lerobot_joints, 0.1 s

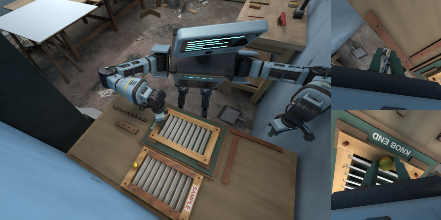R joints 140 48 -95 121 -76 91 141, 430 -193 936, 0 0 -100, -93 -37 0, 39. L joints 151 70 -103 110 -76 100 61, 453 379 980, 0 0 -100, 35 -94 0, 20. Torso joints 330. Base. Camera 832 -50 1675, -54 -14 -83, -17 98 -6
{"right_j1.pos": 139.8, "right_j2.pos": 47.8, "right_j3.pos": -95.3, "right_j4.pos": 121.2, "right_j5.pos": -75.9, "right_j6.pos": 90.6, "right_j7.pos": 141.2, "right_grip.pos": 35, "left_j1.pos": 151.4, "left_j2.pos": 69.5, "left_j3.pos": -102.8, "left_j4.pos": 110.1, "left_j5.pos": -75.5, "left_j6.pos": 100.2, "left_j7.pos": 61.2, "left_grip.pos": 18, "t1.pos": 329.9, "forward.pos": 0.0, "left.pos": 0.0, "turn_left.pos": 0.0}

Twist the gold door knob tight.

{"right_j1.pos": 138.7, "right_j2.pos": 47.8, "right_j3.pos": -94.1, "right_j4.pos": 121.3, "right_j5.pos": -76.4, "right_j6.pos": 91.3, "right_j7.pos": 112.9, "right_grip.pos": 35, "left_j1.pos": 151.4, "left_j2.pos": 69.5, "left_j3.pos": -102.8, "left_j4.pos": 110.2, "left_j5.pos": -75.6, "left_j6.pos": 100.1, "left_j7.pos": 61.2, "left_grip.pos": 18, "t1.pos": 330.1, "forward.pos": 0.0, "left.pos": 0.1, "turn_left.pos": 0.0}
